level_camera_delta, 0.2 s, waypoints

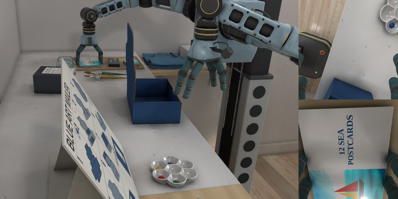R -273 464 1602, -1 100 0, 97 1 24, 98, tips 19 -59 133, 19 55 132, -19 56 132, -19 -58 131. L 155 308 851, 1 100 -3, -83 0 -56, 112, tips 18 66 131, 19 -66 131, -19 -66 131, -19 67 131. Base. Camera 486, 2 38 92, 100 -5 0

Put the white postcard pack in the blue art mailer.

R500480500500500501486t500515503i500472501m500472501r500531502 L500500501500500500499t500500500i500500500m500500500r500500500 B501499500
